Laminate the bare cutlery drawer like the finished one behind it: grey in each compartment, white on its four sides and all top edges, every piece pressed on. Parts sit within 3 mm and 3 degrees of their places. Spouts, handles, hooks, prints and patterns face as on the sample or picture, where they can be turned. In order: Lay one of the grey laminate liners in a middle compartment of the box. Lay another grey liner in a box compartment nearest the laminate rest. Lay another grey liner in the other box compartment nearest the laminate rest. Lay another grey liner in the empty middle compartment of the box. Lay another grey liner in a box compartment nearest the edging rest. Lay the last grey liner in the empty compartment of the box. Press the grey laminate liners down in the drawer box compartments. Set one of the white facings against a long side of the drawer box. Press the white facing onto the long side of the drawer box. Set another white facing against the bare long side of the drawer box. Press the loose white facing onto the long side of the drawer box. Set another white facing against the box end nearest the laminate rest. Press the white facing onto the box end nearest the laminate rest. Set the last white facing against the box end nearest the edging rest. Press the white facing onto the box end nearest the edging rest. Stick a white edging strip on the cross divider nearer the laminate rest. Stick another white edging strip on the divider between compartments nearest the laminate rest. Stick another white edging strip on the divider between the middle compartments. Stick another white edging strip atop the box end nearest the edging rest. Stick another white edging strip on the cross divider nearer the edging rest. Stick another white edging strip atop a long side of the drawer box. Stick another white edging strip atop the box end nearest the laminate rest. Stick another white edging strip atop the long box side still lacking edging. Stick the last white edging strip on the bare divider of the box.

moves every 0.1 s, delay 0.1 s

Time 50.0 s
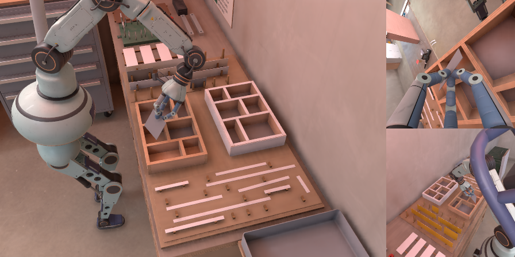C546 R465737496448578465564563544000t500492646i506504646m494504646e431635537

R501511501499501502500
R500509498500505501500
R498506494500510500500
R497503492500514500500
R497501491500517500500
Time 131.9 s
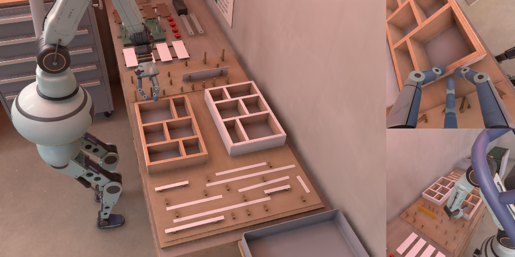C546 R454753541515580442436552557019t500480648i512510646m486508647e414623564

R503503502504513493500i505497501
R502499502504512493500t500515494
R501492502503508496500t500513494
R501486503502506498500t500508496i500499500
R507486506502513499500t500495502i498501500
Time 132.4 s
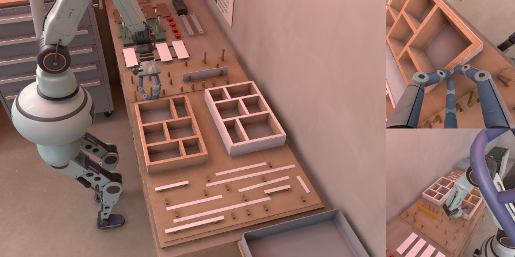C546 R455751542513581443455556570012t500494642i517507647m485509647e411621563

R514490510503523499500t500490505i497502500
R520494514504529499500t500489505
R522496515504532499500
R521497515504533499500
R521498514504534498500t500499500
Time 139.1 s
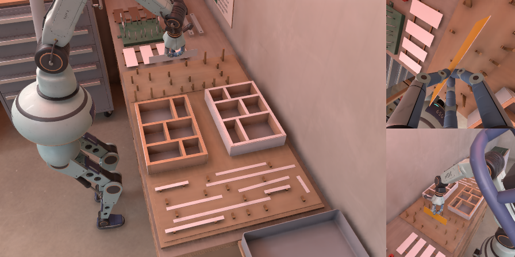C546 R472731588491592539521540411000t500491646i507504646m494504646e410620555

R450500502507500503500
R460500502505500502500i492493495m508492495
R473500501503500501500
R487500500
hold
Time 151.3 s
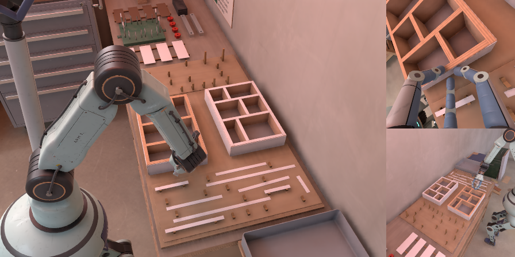C546 R486754456486581558560553440019t500479648i514508647m486508647e456625414

Rt500514496
R499508501t500515495
Rt500516494i501498500
R499508501498499498500t500517494
R499508501498497497500t500518493
R500508501498495496500t500519493i502497501
Ri502496501
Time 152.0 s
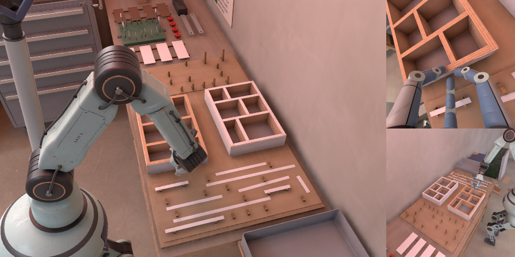C546 R486754456486580558566551445019t500479648i512510646m486508647e457626415

R500508500498498497500t500520492i503495501
Rt500521491
Rt500522490i504494500
R499509500498500499500t500523490i505494500
R498510500496506503500t500524489i505493500
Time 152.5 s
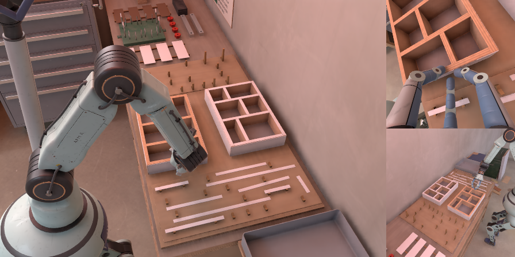C546 R486753456486580558569550447018t500479649i511510647m486508647e456626415

R497511499494511507500t500524489
R497512499493514509500t500525488i505493500
R497510498493514509500t500525488i504493500
R498504498494510506500t500526487
R500497498t500526487i501495500
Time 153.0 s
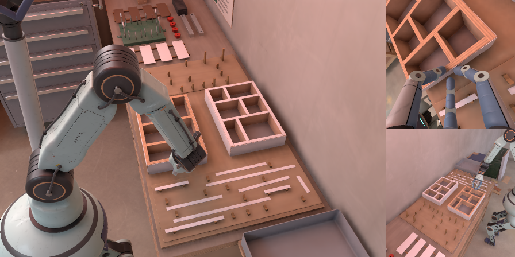C546 R485754456485581556547556431019t500482648i516507647m486508647e455625415

R505493499496495499500i499496500
R511491501496486497500t500501500
R516493502495477496500t500484509i497503500
R520497503494471496500t500481510i497505500
R522500503494469496500t500485507
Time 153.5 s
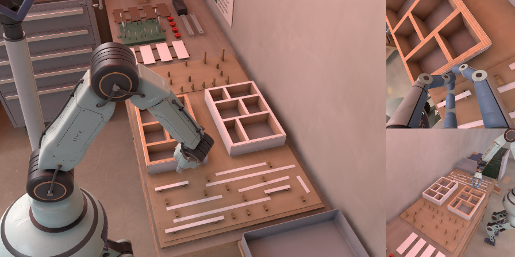C546 R489750455478585548560550438006t500500640i516503647m486508647e455625416

R523501503495468496500
R522500503495468495500t500498500
R522500503496468494500t500499500
R521500503497468494500
R521500503497468494500
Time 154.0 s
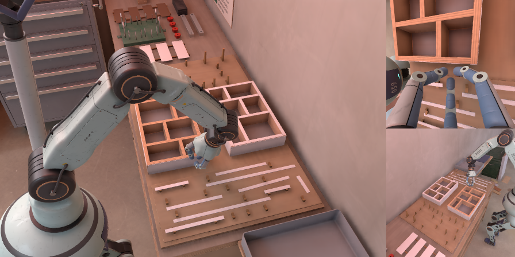C546 R501750456465591521589539479015t500485646i513507647m486508647e463633423

R520500503498469493500
R520500504500468493500
R520501503501468493500
R520501503501468493500
R519502502502468493500
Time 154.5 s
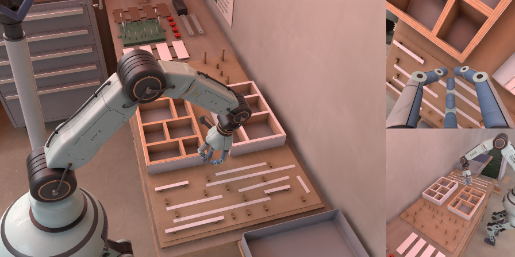C546 R512750456470595499590528534015t500485647i513507647m486508647e467639430

R518502502503468493500
R518502502504469494500
R519502502504469494500
R519503501504468494500
R519505501505468494500
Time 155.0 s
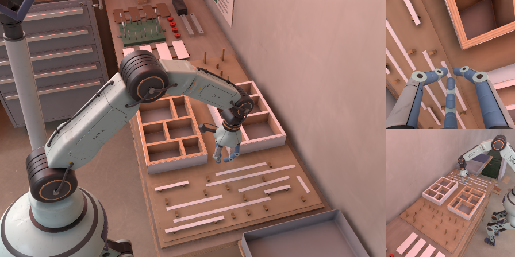C546 R523751457484598492557516581015t500485647i513507647m486508647e467641432

R520507501505467495500
R521508501505468495500
R521511501505469496500
R521513501506470497500
R518512501505476498500
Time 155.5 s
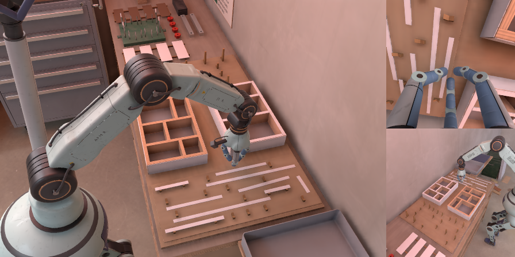C546 R535756458498600497496503600015t500485647i513507647m486508647e471645432

R514510500504482498500
R506506500502491499500
hold
R500500501
hold
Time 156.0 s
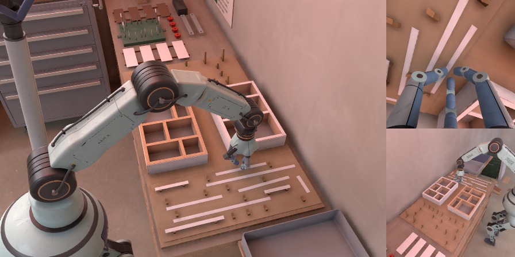C546 R540760458500600501475499597015t500485647i513507647m486508647e474648431

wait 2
R500505499499500500500
R500510499498499500500
R500510499498499500500
R500507500
R500504500
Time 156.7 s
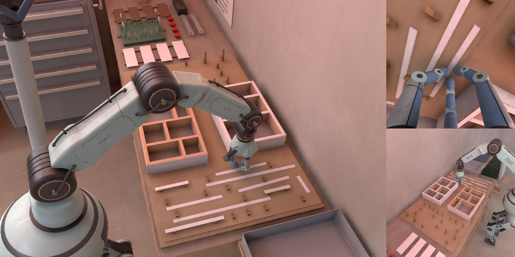C546 R540763458500600499474501597015t500485647i513507647m486508647e475650432

hold
Ri500501500
hold
Rt500505500i495498500m504497500
hold
Rt500505500m504497500
Rt500505500i495497500m505497500
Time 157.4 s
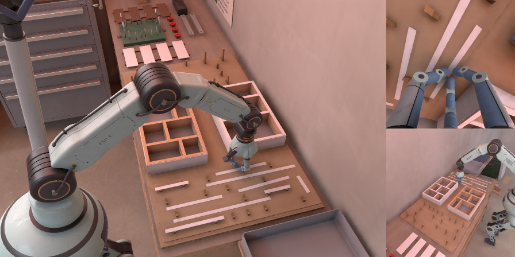C546 R540763458500600499474501597009t500488647i511506647m488506647e475650432

Rt500505500i500500499m505497500
Rt500500499m506497499
Rt500502498i497497498m503498498
Rt500507496i491494496m508494494
Rt500511495i486491493m512492492
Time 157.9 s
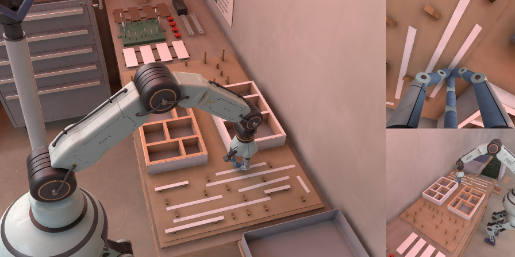C546 R541763458500600499474501597003t500490647i508506646m493506647e475650432

Rt500514493i485490490m514490490
Ri486490491
hold
hold
R499499500
R499496500
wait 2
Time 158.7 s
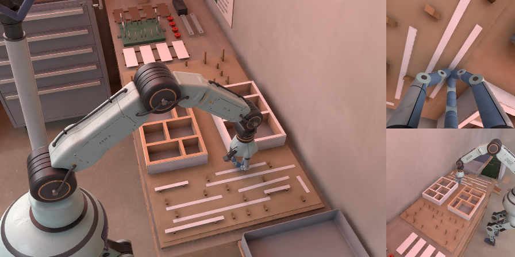C546 R540763458500600499474501597001t500491647i505506646m494506646e475650432

hold
R499490500t500513493i488490491m513490491
R497479501t500512494i489491492m512491492
R491469506
R483466512500501500500i490491493m511491493
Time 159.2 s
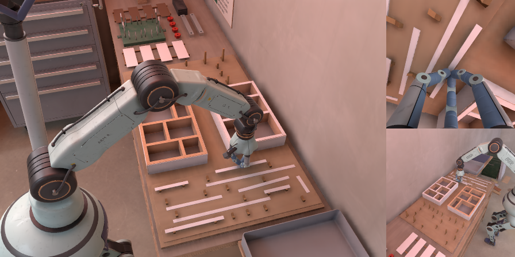C546 R539756458500600499474501597001t500490647i505506646m494506646e471644432

R473470520t500512494m511492493
R464478526i490492493
R460487528t500511494
R459493529m510492493
R459496530
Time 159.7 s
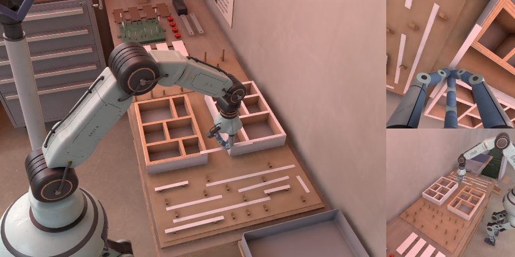C546 R522744471501600499475501597001t500490647i505505646m494506646e458633435

R459498530
R458499529
R459500529501501501500
R458501530i491492493
R458502530
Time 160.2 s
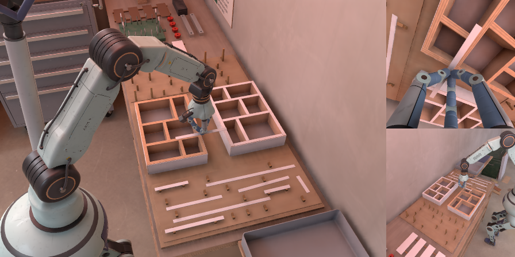C546 R503743485500600499476501597001t500490647i505505646m494505646e450629439

R458503530
R459504529i491492494
R460505528
R463505526500501500500
R472504521
